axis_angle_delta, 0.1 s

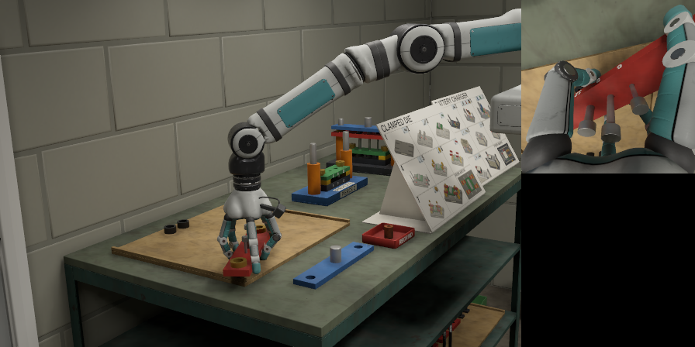R 584 511 38, 2 0 -100, 91 42 2, 49, tips 0 -31 145, 99 -36 138, 18 28 146, -17 28 147, -100 -36 138. Base. Camera -247 1588 544, 58 -78 -23, -81 -58 -4

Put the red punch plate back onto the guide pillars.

position: 0.0 0.1 1.2; gripper: 3.3; thumb: 0.0 1.4 -0.7; index: -0.3 0.5 0.3; middle: -0.4 -1.7 -0.7; ring: 0.4 -1.8 -0.7; little: 0.4 0.5 0.3
base: 0.0 0.0 0.0
